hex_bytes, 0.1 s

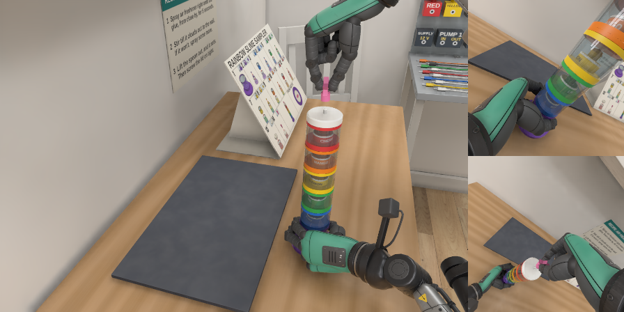R 134 214 550, -1 100 0, -94 -1 34, 0, tips 15 38 125, 16 56 126, 7 44 64, -10 42 57, -22 41 52. L 133 520 563, -2 37 93, 100 -1 3, 39, tips 15 -16 124, 24 -68 125, 7 -72 125, -10 -44 55, -22 -42 51. Base. Camera 558, -2 53 85, 100 4 0

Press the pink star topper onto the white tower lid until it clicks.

800800800800800800FFF800800800800800800800800800800800800800800800800800800800800800C01800800800800800800800800800800800800800800800800800800
